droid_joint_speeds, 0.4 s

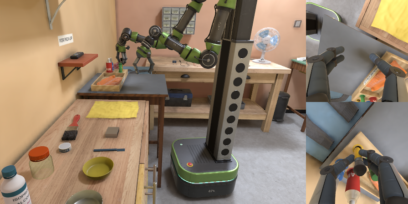R joints 5 23 83 153 76 42, 647 -317 940, 0 0 -100, -68 74 0, 8, tips 0 -12 144, 12 12 146, -12 14 146. L joints -21 3 116 -21 -84 -150, 500 100 973, 0 0 -100, 98 22 0, 59, tips 0 39 145, 12 -38 146, -12 -38 146. Torso joints 699. Base. Camera 596 1343 1280, -12 -92 -38, -99 12 2

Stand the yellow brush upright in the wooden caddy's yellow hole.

[0.00, -0.02, -0.16, -0.03, -0.16, 0.09, 1.00, 0.000, 0.000, 0.000, 0.000, 0.000, 0.000, 0.000, 0.000, 0.000, 0.00, 0.00, 0.00, 0.00, 0.00, 0.00, 0.53, 0.000, 0.000, 0.000, 0.000, 0.000, 0.000, 0.000, 0.000, 0.000, 0.000, 0.000, 0.000, 0.000]
